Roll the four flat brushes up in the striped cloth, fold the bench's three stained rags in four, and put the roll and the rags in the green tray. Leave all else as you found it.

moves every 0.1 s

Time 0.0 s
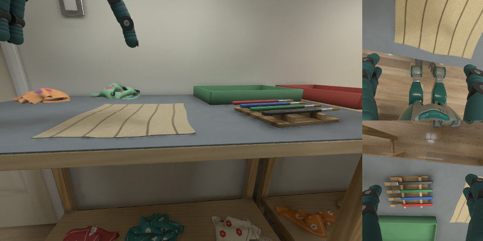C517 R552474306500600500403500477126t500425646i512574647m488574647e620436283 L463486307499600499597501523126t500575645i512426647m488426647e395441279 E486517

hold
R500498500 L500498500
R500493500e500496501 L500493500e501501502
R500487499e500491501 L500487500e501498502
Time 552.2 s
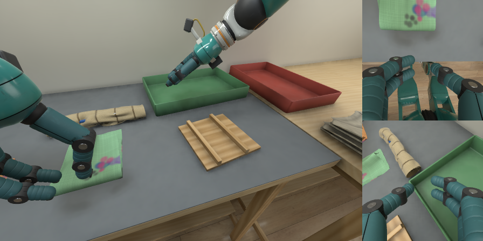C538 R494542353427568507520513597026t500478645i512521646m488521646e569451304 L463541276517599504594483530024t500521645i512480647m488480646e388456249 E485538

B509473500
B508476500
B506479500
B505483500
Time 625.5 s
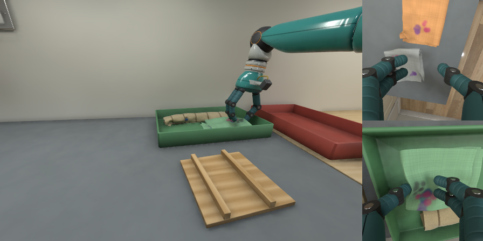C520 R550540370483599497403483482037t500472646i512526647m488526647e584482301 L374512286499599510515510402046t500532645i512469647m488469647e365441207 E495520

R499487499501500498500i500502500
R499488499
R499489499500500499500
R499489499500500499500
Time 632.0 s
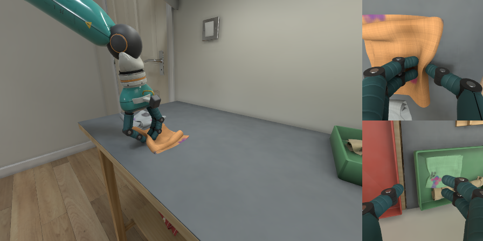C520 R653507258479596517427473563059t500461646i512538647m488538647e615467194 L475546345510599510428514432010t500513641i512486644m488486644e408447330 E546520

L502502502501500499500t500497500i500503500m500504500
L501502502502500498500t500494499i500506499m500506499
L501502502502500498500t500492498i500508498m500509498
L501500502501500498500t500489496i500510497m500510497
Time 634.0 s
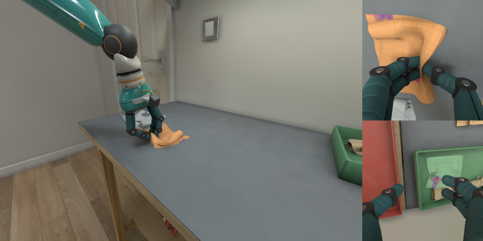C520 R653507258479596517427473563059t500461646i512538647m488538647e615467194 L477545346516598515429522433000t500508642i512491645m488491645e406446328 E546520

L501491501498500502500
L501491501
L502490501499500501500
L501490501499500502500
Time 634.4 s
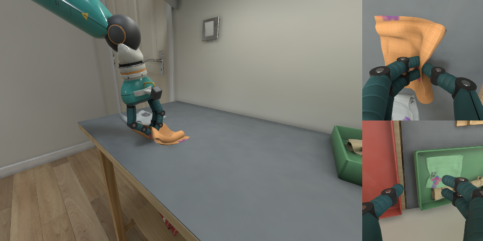C520 R653507258479596517427473563059t500461646i512538647m488538647e615467194 L477541347514598513429519432000t500508642i512491645m488491645e406445328 E546520

L501491502499500502500
L501491502498500501500
L502491502498500501500
L503490503499500502500
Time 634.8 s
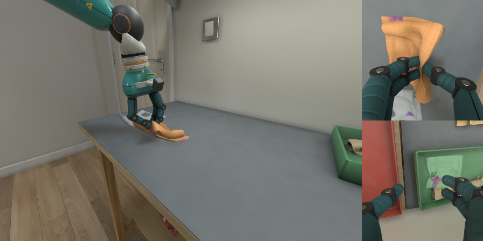C520 R653507258479596517427473563059t500461646i512538647m488538647e615467194 L478537347511599511428515432000t500508642i512491645m488491645e406445327 E546520

L505488503499500502500
L505487504498500502500
L505488504498500502500
L506488504498500502500
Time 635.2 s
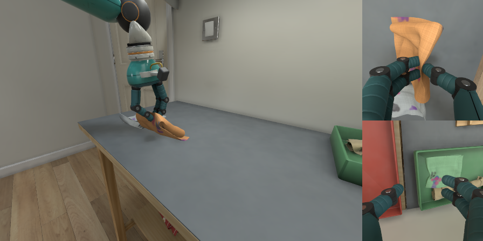C520 R653507258479596517427473563059t500461646i512538647m488538647e615467194 L480532349508599508428512432000t500508642i512491645m488491645e408445329 E546520

L505488504498500502500
L505487504498500502500
L505487504498500502500
L505488504498500502500
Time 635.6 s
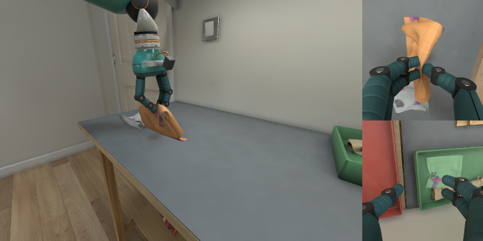C520 R653507258479596517427473563059t500461646i512538647m488538647e615467194 L482526351505600505428507431000t500508642i512491645m488491645e410445330 E546520

L506488504498500502500
L508489503498498501500
L511490502499496501500
L513490501499495501500
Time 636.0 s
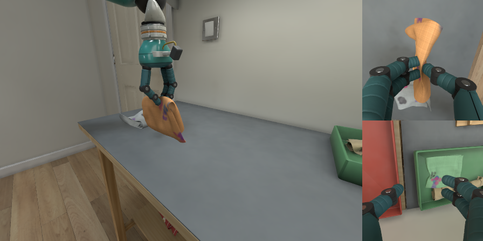C520 R653507258479596517427473563059t500461646i512538647m488538647e615467194 L486521352503600503429504429000t500508642i512491645m488491645e413446332 E546520

L513491501499495501500e512497506
L512491501499495501500e511497506
L512490502500495501500
L511492501499495501500
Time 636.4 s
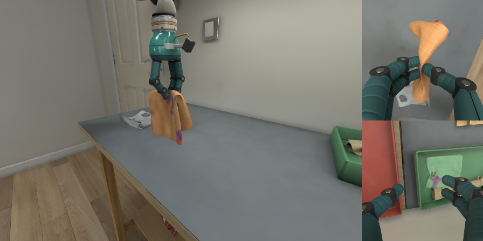C520 R653507258479596517427473563059t500461646i512538647m488538647e615467194 L491518352501600502435502424000t500508642i512491645m488491645e418446335 E546520

L513491501499495500500
L513490502499495500500
L512490501499495501500
L512491501499495501500
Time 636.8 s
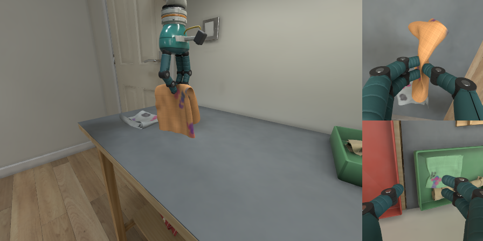C520 R653507258479596517427473563059t500461646i512538647m488538647e615467194 L496513353500600500441500419000t500508642i512491645m488491645e423446338 E546520

L511492501499495500500
L507494501
hold
L500500500
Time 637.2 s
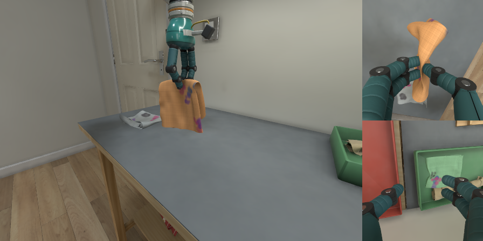C520 R653507258479596517427473563059t500461646i512538647m488538647e615467194 L499511353500600500445500417000t500508642i512491645m488491645e426446339 E546520

hold
hold
hold
hold
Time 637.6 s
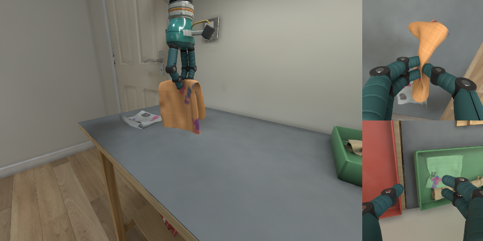C520 R653507258479596517427473563059t500461646i512538647m488538647e615467194 L499511353500600500445500417000t500508642i512491645m488491645e426446339 E546520

L499500500
hold
hold
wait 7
R500499500
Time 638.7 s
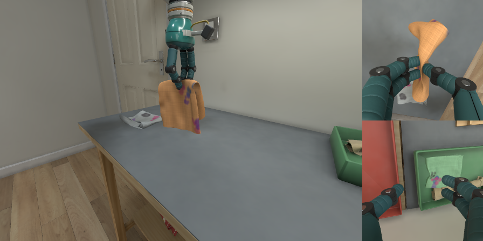C520 R653507258479596517427473563059t500461646i512538647m488538647e615467194 L499511353500600500445500417000t500508642i512491645m488491645e426446339 E546520

R500498500e502501498 L500499500e500501500
Re502504498 Le500505500
Re503507498 Le499510501
Re503507499 L500497500e500512501
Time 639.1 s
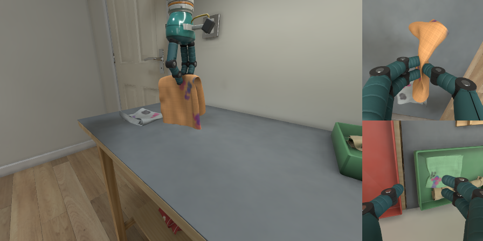C520 R653503258479596518427473563059t500461646i512538647m488538647e617465194 L500507354500600500445500417000t500508642i512491645m488491645e426444339 E546520

R499500499500500500500e504512500 Le500516501
Re504512500 Le500517501
R500499500e504512502 Le501518501
Re503512503 L500500500e501520502
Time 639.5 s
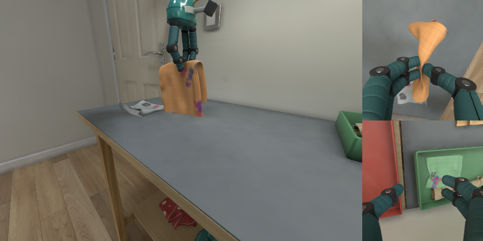C520 R654495259479596518427473563059t500461646i512538647m488538647e619461195 L500498354500600500445500417000t500508642i512491645m488491645e427443340 E546520

Re502511503 Le501519502
R500499500e502510504 Le502517502
Re502510504 Le503516502
R500501500e501510504 L500500499e503516502
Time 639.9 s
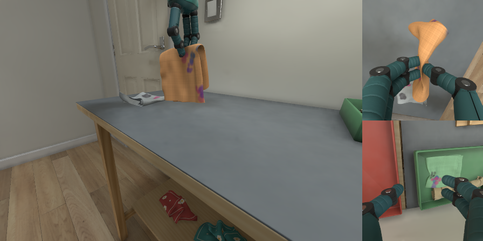C520 R655486260479596518427473563059t500461646i512538647m488538647e621457197 L501490355500600500445500417000t500508642i512491645m488491645e428442342 E546520

Re501509504 Le503515502
Re501507503 L500501500e503512501
R500501500 Le502508501
L500501500
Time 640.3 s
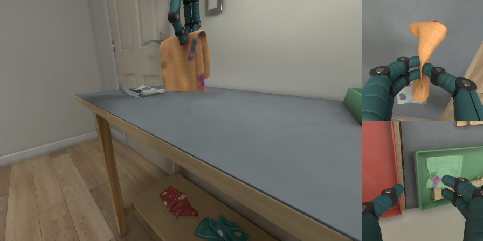C520 R655480260479596518427473563059t500461646i512538647m488538647e622454199 L502483356500600500445500417000t500508642i512491645m488491645e430441343 E546520

hold
L500501500
hold
hold
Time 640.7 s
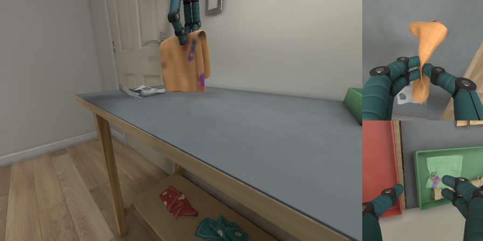C520 R655480260479596518427473563059t500461646i512538647m488538647e622454199 L502484356500600500445500417000t500508642i512491645m488491645e430442343 E546520

hold
E443500
hold
hold
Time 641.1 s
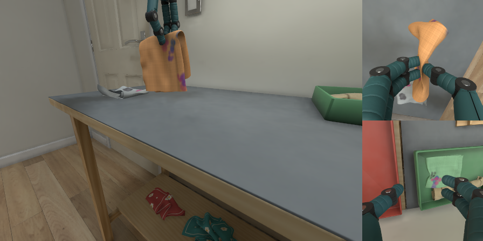C520 R649480282477596515419473552059t500461646i512538647m488538647e624454217 L483484355500600500457500410000t500508642i512491645m488491645e414442332 E538520

hold
hold
hold
E499500
E485496
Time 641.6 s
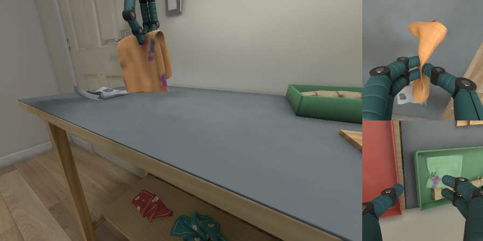C520 R645480291476596513416473547059t500461646i512538647m488538647e625454224 L476484353500600500462500407000t500508642i512491645m488491645e408442327 E534520

E458488
E425478
E401471
E393469
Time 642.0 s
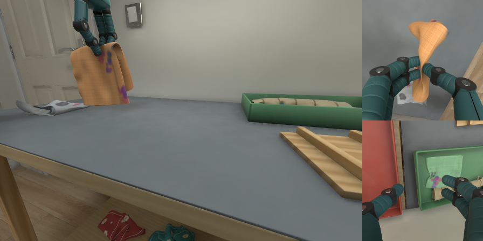C516 R624482326474596507407473524059t500461646i512538647m488538647e621456256 L445486343500600500487500401000t500508642i512491645m488491645e386443300 E520516

E407473
E437482
hold
hold
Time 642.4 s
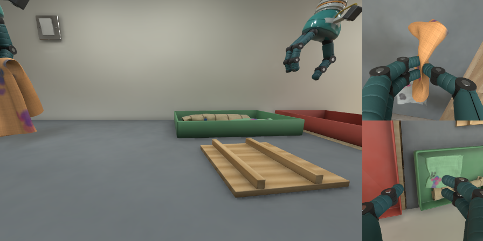C510 R586484361473596498404473492059t500461646i512538647m488538647e606458294 L410488320500600500520500402000t500508642i512491645m488491645e368445260 E501510

hold
hold
hold
hold
L509501506500495500500
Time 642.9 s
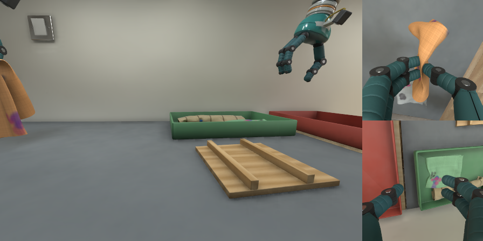C510 R584484362473596498404473491059t500461646i512538647m488538647e605458296 L409488318500600500522500403000t500508642i512491645m488491645e368446258 E500510

L518502513500489500500
L522502516500487500500
R501500500 L522502516500488500500
L521502515500488500500
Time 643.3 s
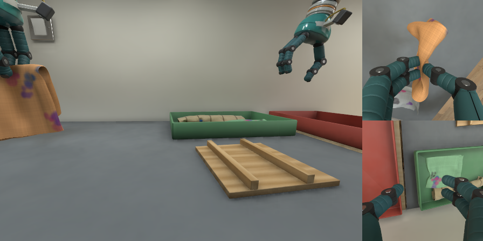C510 R584484362473596497404473491059t500461646i512538647m488538647e605458295 L419489325500600500540500408000t500508642i512491645m488491645e372446267 E500510

L521501515500488500500
L521501515500488500500
L521502515500488500500
L521502515501488500500
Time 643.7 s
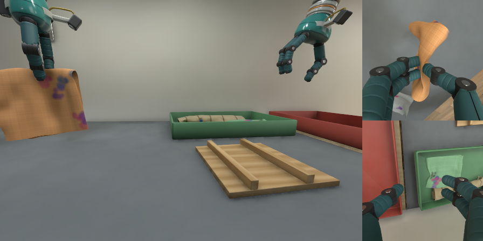C510 R584484362473596498404473491059t500461646i512538647m488538647e605458295 L428490332500600499556500417000t500508642i512491645m488491645e378446277 E500510

L521502516501488500500e516496518
L521502516500487499500e516497517
L522501515500487499500
L522502515500488500500
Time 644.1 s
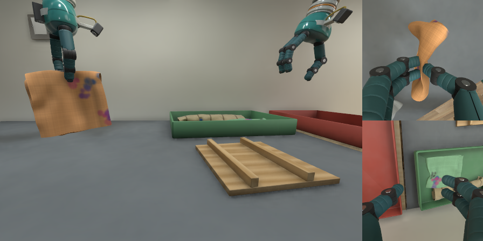C510 R584483362473596497404473491059t500461646i512538647m488538647e605458296 L437490339500600499571500430000t500508642i512491645m488491645e385445285 E500510

L521502515501488500500
L521502515501488500500
L521502514500488500500
L521502513500488500500
